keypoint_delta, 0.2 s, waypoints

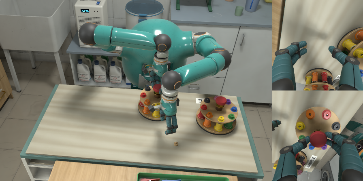R 107 782 923, -1 100 0, -39 -1 92, 38, tips 0 -27 145, 12 27 146, -12 28 146. L 132 831 746, 0 100 0, -30 0 96, 60, tips 0 39 145, 12 -38 146, -12 -38 146. Base. Camera 920, 1 65 76, 100 -1 0

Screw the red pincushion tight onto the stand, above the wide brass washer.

R501499501457499512542501485t500523491i500481495m500482495 L500499501499500504502500496t500500500i500500500m500500500 B500500500
